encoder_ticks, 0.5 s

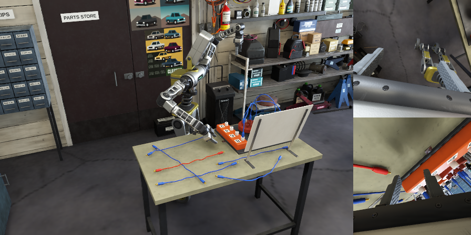R joints 59 95 -89 96 142 -43 -51, 382 -418 92, 42 55 -72, -40 82 40, 46. L joints -4 133 34 84 135 -115 19, 325 360 520, 0 0 -100, 0 -100 0, 110. Torso joints 479. Base. Camera 904 -2089 1151, -39 80 -45, 91 42 -4
2723,3128,1033,3146,3665,1564,1473,46,2007,3566,2433,3000,3586,739,2268,110,479,0,0,2048

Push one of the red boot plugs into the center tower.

2710,3061,1063,3031,3703,1490,1870,46,2007,3566,2433,3000,3587,739,2269,110,479,0,0,2048
